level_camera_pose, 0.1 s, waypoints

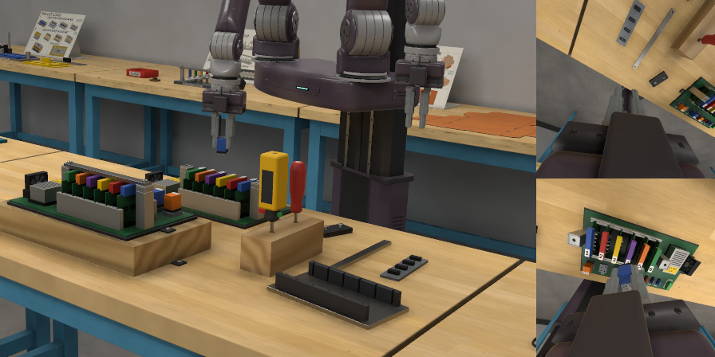R -91 388 1882, -1 100 -2, -99 -1 17, 21. L 312 280 1648, 0 100 0, -97 0 26, 16. Base. Camera 1415, 1 24 97, 100 -4 0
R477597720499600498401499517021 L578570662500600500403500526016 B500500500

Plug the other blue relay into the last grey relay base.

R492602726499600499411500545000 L578570662500600499403500526016
